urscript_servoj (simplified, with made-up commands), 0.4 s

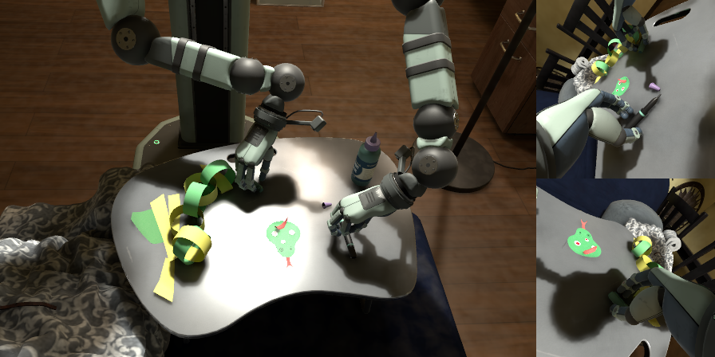R joints 40 -11 105 70 14 104 -52, 446 101 231, 11 4 -99, 72 -70 5, 22, tips 13 23 104, 20 56 105, 5 58 105, -8 34 55. L joints 82 32 38 45 -4 -56 -112, 561 267 230, 1 -6 -100, -11 99 -6, 25, tips 13 -20 105, 20 -58 105, 5 -59 105, -9 -34 56. Torso joints 636. Camera 1044 38 932, -65 9 -75, 6 100 7
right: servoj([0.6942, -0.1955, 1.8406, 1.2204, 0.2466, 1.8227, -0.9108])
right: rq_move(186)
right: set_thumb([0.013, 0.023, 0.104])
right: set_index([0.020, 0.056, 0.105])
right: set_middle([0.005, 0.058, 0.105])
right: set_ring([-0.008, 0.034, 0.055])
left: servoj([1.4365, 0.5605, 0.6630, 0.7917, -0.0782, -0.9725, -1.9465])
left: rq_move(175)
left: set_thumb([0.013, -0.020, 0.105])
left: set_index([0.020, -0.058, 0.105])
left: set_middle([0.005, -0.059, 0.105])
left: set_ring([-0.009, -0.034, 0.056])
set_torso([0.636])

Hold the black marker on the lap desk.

right: servoj([0.6941, -0.2011, 1.8264, 1.1864, 0.2420, 1.7934, -0.9015])
right: rq_move(170)
right: set_thumb([0.013, 0.019, 0.105])
right: set_index([0.020, 0.058, 0.105])
right: set_middle([0.005, 0.058, 0.106])
right: set_ring([-0.009, 0.034, 0.056])
left: servoj([1.4039, 0.5465, 0.6749, 0.7455, -0.0871, -0.9882, -1.9455])
left: set_index([0.020, -0.058, 0.106])
